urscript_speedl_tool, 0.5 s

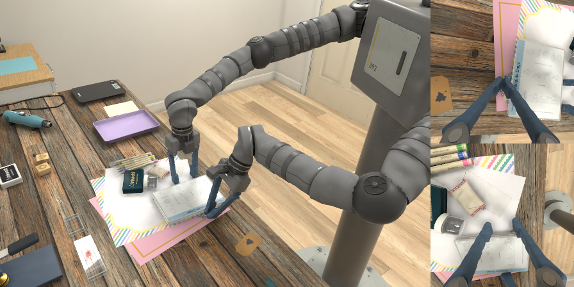R -85 718 862, 1 100 -3, 83 0 55, 50. L 2 719 702, -41 90 -14, -49 -9 87, 0. Camera 1496, 1 56 83, 100 -2 0

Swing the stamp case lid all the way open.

speedl(in_tool([-0.016, 0.000, 0.000, 0.08, 0.00, 0.00]), a=5) # right
rq_move(153) # right
speedl(in_tool([-0.001, 0.012, 0.001, 0.00, 0.00, 0.00]), a=5) # left
rq_move(255) # left
